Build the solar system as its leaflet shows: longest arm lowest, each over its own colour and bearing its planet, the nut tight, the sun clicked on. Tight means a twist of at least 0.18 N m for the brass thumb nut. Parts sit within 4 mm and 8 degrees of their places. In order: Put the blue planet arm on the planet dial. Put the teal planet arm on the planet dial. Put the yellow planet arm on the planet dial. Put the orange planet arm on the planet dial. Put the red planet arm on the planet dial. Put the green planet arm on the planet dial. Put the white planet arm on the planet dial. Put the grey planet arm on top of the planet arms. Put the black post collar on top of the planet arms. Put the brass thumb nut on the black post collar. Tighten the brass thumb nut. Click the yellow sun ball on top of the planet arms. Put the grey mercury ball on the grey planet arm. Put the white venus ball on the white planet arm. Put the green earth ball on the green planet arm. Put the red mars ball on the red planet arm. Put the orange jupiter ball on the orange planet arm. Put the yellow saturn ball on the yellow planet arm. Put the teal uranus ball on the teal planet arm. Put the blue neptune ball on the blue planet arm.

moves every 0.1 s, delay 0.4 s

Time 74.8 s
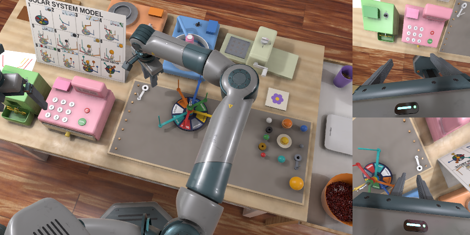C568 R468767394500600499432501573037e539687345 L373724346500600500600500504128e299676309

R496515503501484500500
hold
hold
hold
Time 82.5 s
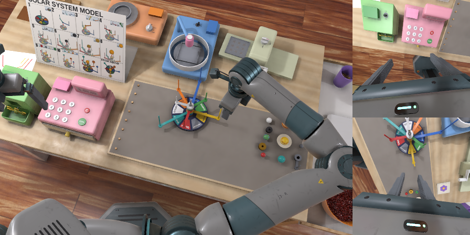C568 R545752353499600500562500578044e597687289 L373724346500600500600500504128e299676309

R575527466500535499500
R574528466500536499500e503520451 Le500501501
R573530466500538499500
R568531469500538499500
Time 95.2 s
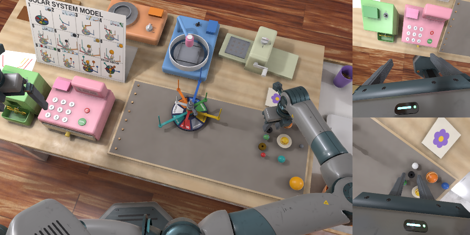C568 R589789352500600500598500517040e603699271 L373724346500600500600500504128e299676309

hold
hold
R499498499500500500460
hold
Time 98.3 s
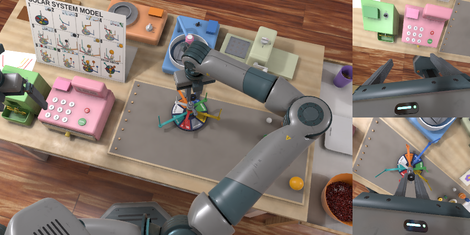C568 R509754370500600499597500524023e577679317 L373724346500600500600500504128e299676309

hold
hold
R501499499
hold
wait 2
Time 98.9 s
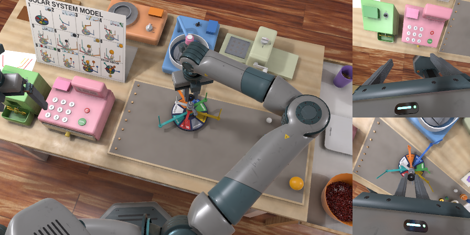C568 R508755370500600500597500524023e576679318 L373724346500600500600500504128e299676309

R500504499
R500509498
R500512498
R500511498
R500509499
R500509499
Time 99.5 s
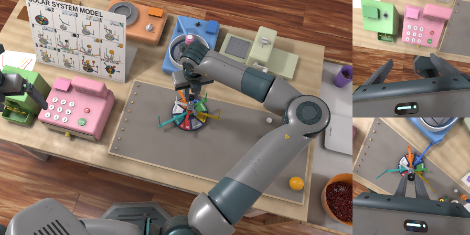C568 R508755370500600500597500524023e576679318 L373724346500600500600500504128e299676309

R500512499
R500515499
R500518499
R500518499
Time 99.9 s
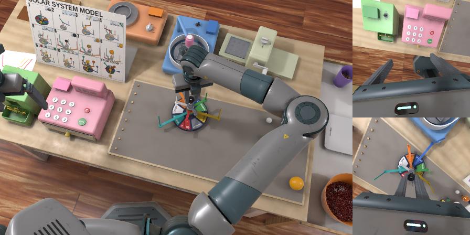C568 R508759369500600500597500524023e576681318 L373724346500600500600500504128e299676309

R500515499
R500511499
hold
hold
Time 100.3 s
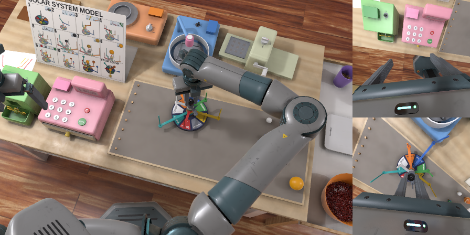C568 R508764370500600500597500524023e576683319 L373724346500600500600500504128e299676309

hold
R500500499500500500514
hold
hold
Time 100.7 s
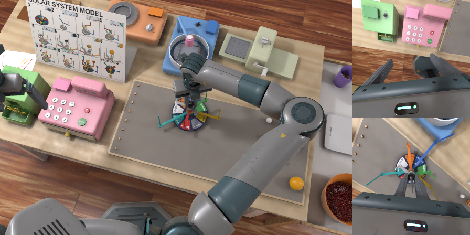C568 R508769370500600500597500524023e576686320 L373724346500600500600500504128e299676309

hold
hold
hold
R500485499500499500500
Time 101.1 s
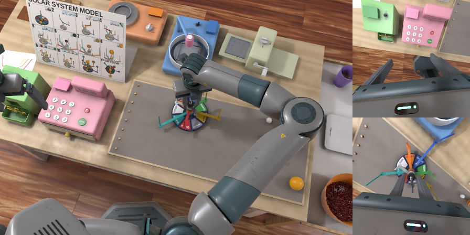C568 R508769370500600500597500524037e576686320 L373724346500600500600500504128e299676309

R502471498500497500500e500486497
R508458495501489500500e505481490
R517455490500479500500
R533462483500464499500
R547472476500452499500
R560488469500445500500
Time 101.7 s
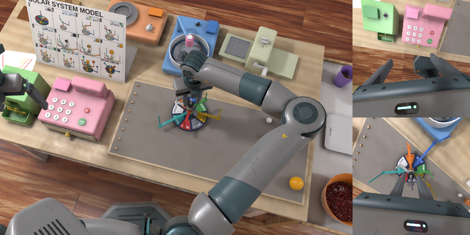C568 R509764369500600500597500526037e576684319 L373724346500600500600500504128e299676309

R568501465500443500508e540519442
R571513464500445500500e538521437
R570521464500447499500
R568526465500450499500
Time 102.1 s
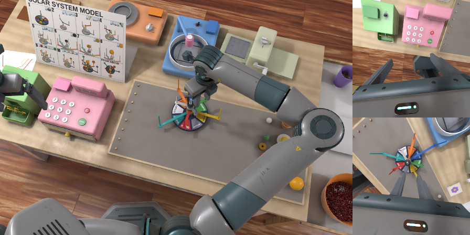C568 R520752364500600500577500564037e583680310 L373724346500600500600500504128e299676309

R567530465500450499500
R565533466500450499500
R563535467500449499500
R557536470500449498500
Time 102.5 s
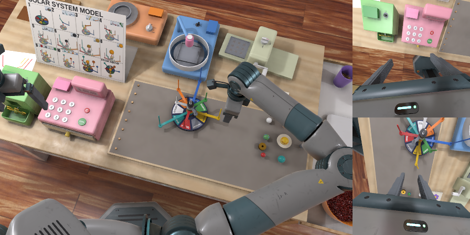C568 R544756352499600501523500597045e597687288 L373724346500600500600500504128e299677309

R550535473500451498500
R538530480500461498500
R526523486500473499500
R513514492500486499500
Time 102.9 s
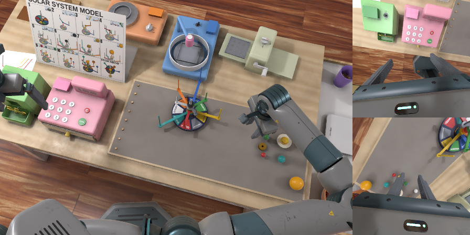C568 R567768341499600500464499593045e604697266 L373724346500600500600500504128e299677309

hold
hold
hold
hold
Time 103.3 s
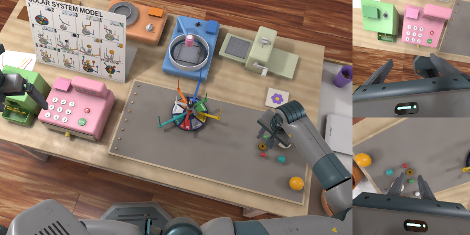C568 R579778334500600500428500569045e606701254 L373724346500600500600500504128e299677309

hold
R499498500
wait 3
R499507499
R499517499
R499529499
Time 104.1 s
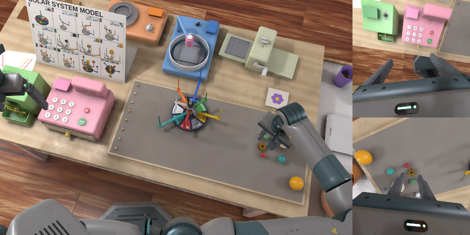C568 R580779334500600500426500568045e606702253 L373724346500600500600500504128e300677309

R499535500
R499532499
R499523499
R499512499
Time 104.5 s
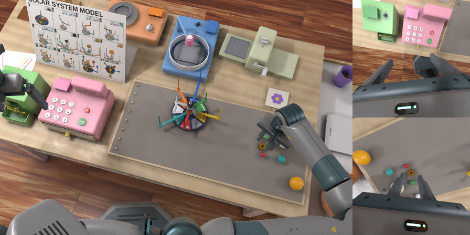C568 R580783334500600500426500568045e606702254 L373724346500600500600500504128e300677309

hold
hold
hold
R500499499500500500460
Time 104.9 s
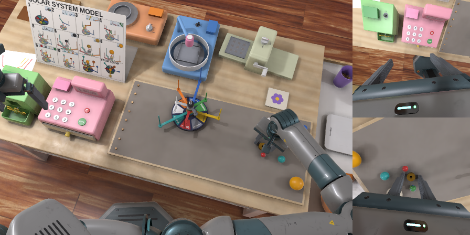C568 R580793334500600500426500568045e606702256 L373724346500600500600500504128e300677309

R500499499500500500460
R500499499500500500466
hold
hold
R499499499
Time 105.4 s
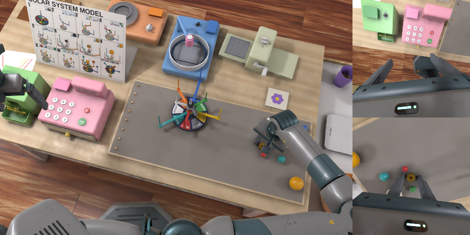C568 R580794334500600500426500568034e606702257 L373724346500600500600500504128e300677309

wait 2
R499483499
R496465500500498500500
R487443506500490500500
R474432512500481500500
R458432520500472500500
R445439526500466500500e493480548 Le501500501
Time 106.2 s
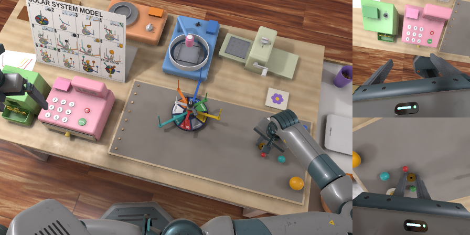C568 R580792334500600500426500567028e606702257 L373724346500600500600500504128e300677309

R435450531499463500500e488475561
R430458533499463500500e482471569
R425467535500464500500e476469572
R423474536500465500500
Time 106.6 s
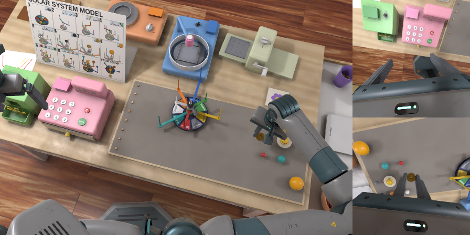C568 R571770339500600501413500549028e606700259 L373724346500600500600500504128e300677309

R421480537501464500500
R421485537500463501500
R424492535500461501500
R431497533501461501500e454487561
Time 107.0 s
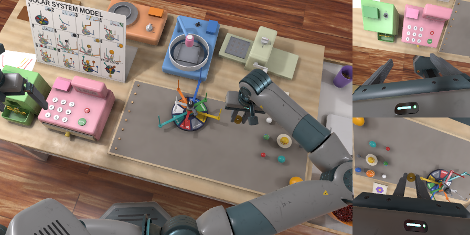C568 R550758349500600499401500513028e600691280 L373724346500600500600500504128e300676309

R446503525501468501500
R463506517501477501500
R480506508501488501500
hold
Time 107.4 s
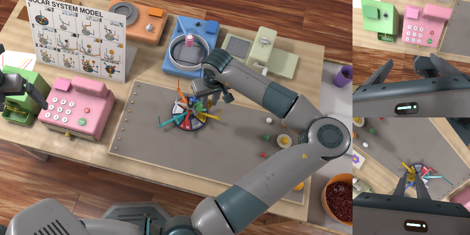C568 R521752363500600499407500464028e587683305 L373724346500600500600500504128e300676309

hold
hold
hold
hold
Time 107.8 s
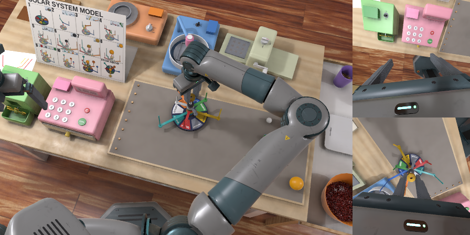C568 R508754369500600500420500441028e576681318 L373724346500600500600500504128e299676309

hold
R501499499
hold
R501499499
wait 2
